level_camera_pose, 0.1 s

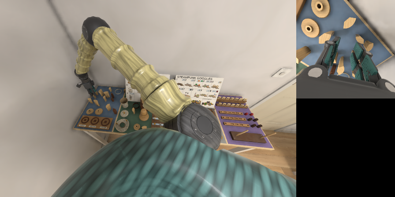R -533 725 629, -1 100 -6, -34 5 94, 38. Base. Camera 848, 0 79 61, 100 0 0
R367681407499600494466505594038 B500500500

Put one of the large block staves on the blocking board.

R372679410486598490467505594038
